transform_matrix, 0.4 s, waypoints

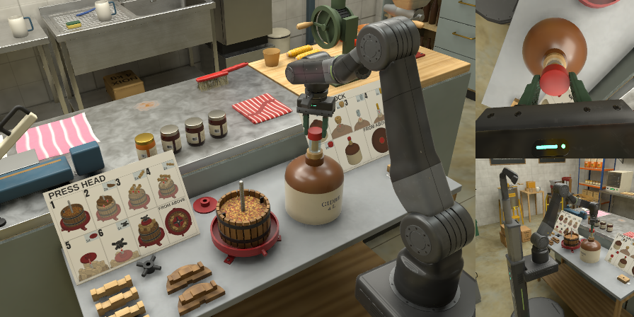R 595 -23 1074, 0 0 -100, 74 67 0, 46. Base. Camera -474 692 1828, 77 -32 -55, -42 -90 -7
matrix: -0.669 0.743 -0.002 0.595 0.743 0.669 -0.001 -0.023 0.001 -0.002 -1.000 1.074; gripper: 0.046
base: 0.000 0.000 0.000

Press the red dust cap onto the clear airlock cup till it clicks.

matrix: -0.669 0.743 -0.001 0.594 0.743 0.669 -0.002 -0.024 -0.001 -0.002 -1.000 1.056; gripper: 0.036
